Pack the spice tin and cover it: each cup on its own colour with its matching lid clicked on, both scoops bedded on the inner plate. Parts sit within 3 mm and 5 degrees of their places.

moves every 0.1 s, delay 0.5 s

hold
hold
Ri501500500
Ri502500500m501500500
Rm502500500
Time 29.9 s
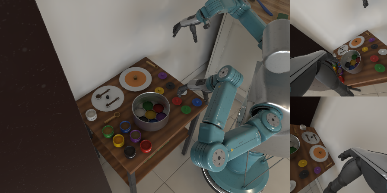C552 R557694496500600500410500543096t515488623i524605624m506606625e630673532 L556700401500600500591500457096t515512623i521394624m504394625e556681326

Rm502500500
hold
Ri501500500
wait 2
B501503500
B504509498
B507518496
B510528495
B514536494
B517543492
B519549490
B521554489
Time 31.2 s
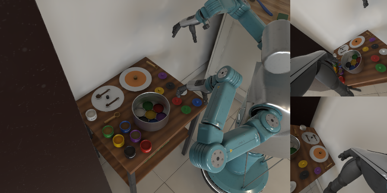C552 R554694494500600500410500543096t515488623i524605624m506606625e627673529 L553700399500600500590500457096t515512623i521394624m504394625e552681324

B523558489
B524560489
B524561488
B524561488
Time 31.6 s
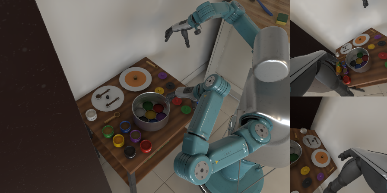C552 R544694485500600500411500545096t515488623i524605624m506606625e619673520 L541700389500600500589500455096t515512623i521394624m504394625e541680316

B523560489
B522557489
B521553490
B519547491
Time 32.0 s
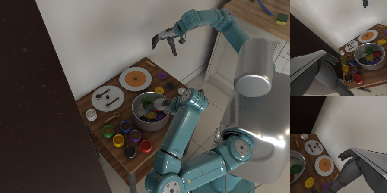C552 R523695468500600500413500549096t515488623i524605624m506606625e598673499 L516700372500600500587500452096t515512623i521394624m504394625e511681298

B516541492
B513534494
B510526495
B506517497
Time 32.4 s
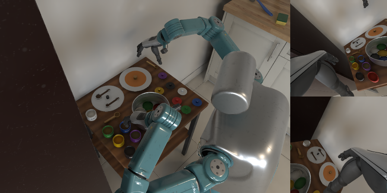C552 R507694455500600500414500551096t515488623i524605624m506606625e585673486 L497700360500600500586500449096t515512623i521394624m504394625e493681288

B503507498
hold
hold
hold
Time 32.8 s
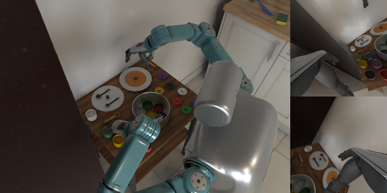C552 R494694446500600500415500553096t515488623i524605624m506606625e570673472 L481700350500600500585500447096t515512623i521394624m504394625e472681277

hold
hold
hold
R512507502500494500500t500503501i500493501m500496500
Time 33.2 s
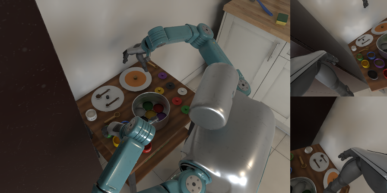C552 R493694445500600500416500554096t515488623i524605624m506606625e569673471 L480700350500600500584500447096t515512623i521394624m504394625e471681277

R524515503500487500500t500509501i500487501m500491500
R531522505500483500500t500511501i500486500m500488500
R532525505500481500500t500511500i500489500m500488500
R533527505500480500500t500511500i500488500m500488500
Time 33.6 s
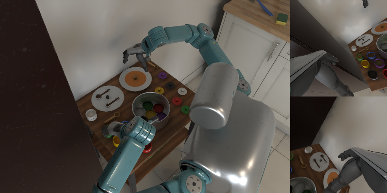C552 R493694445500600500416500554096t515488623i524605624m506606625e569673471 L480700350500600500585500447096t515512623i521394624m504394625e471681277

R533528505500480499500t500512500i500487500m500488500
R532529505499481499500t500513500i500488500m500488500
R532529505499481499500t500511500i500488500m500488500
R532529505500481500500t500510500i500493500m500488500
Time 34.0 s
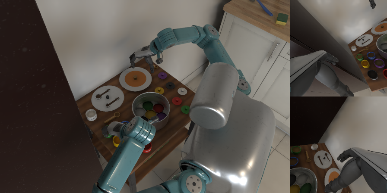C552 R504703447500600500406499533077t515500624i524589625m506594625e583681479 L480700350500600500584500447096t515512623i521394624m504394625e471681276

R532529505500480500500t500510500i500495500m500489500
R531529505500480499500t500509500i500496500m500495500
R530530505499481499500t500503500i500497500m500497500
R529531505499481500500i500499500
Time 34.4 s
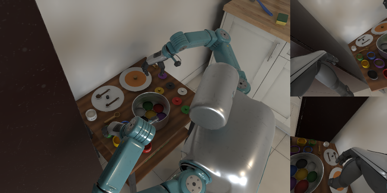C552 R518715449500600500400500505047t515514624i524574625m506578625e602691483 L480700350500600500585500447096t515512623i521394624m504394625e471681276

R529532505500480500500t500505499i499497499m500496499
R527533504500480500500t500502500i499500500m500499500
R525535504500480500500t500505499i500498500m500498499
R523537504501480500500t500500501i501501500m500501500
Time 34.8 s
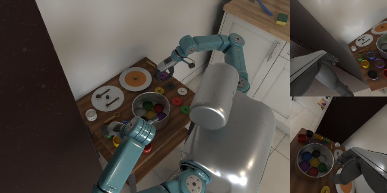C552 R531728451500600500403500476029t515524625i524567625m506569625e620696481 L480700350500600500585500447096t515512623i521394624m504394625e471681276

R521538504501480499500t500499500
R517539503500481499500
R513540502500481500500
R509538501500482500500
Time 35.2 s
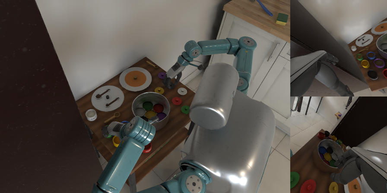C552 R542740452500600499412499453025t515526624i523566625m506566625e631697478 L480700350500600500585500447096t515512623i521394624m504394625e471681276

R505533501500484500500
R502519501500491500500
R500506500501497500500
R500500500
